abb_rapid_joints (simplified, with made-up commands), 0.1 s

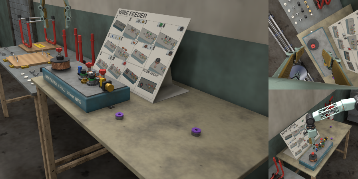R joints -38 48 63 0 69 165, 795 598 1124, 0 0 -100, 80 -60 0, 89. Torso joints 157. Base. Camera 309 -644 1308, 57 73 -38, 79 -61 1
MoveAbsJ [-38.1,48.1,62.6,-0.2,69.1,165.0], v10, fine, tool0;
g_MoveTo 88.7;
Set_torso [157.4];
Set_base [0.0,0.0,0.0];

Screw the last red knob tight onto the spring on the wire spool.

MoveAbsJ [-38.1,48.2,61.6,-0.2,70.4,165.0], v60, fine, tool0;
g_MoveTo 92.3;
